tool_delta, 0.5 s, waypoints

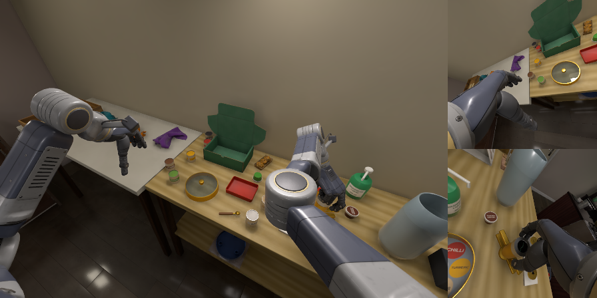R 348 549 404, 0 100 0, 58 0 -82, 57, tips 15 11 125, 23 83 126, 6 82 125, -10 40 66, -21 39 59. L -264 372 422, 0 100 0, -9 0 -100, 96, tips 15 12 123, 21 -106 124, 4 -106 125, -13 -107 122, -28 -104 102. Base. Camera 1387, 0 63 78, 100 0 0

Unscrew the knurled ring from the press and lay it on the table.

R500501500501501500470t501512499i500488500m500487500r500500500l500500500 L500500500500500500500 B500500500
